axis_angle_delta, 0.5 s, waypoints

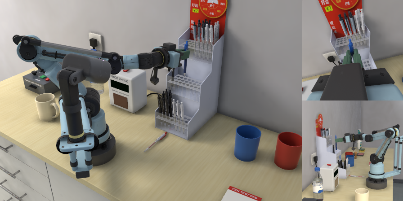R 355 129 1204, 76 62 -19, 63 -78 -2, 11. Camera 66 -976 1669, 13 86 -50, 99 -16 -2

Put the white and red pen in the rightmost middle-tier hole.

position: -0.3 0.5 -1.6; rotation: 0.02 -0.92 0.40 1.9; gripper: 0.0
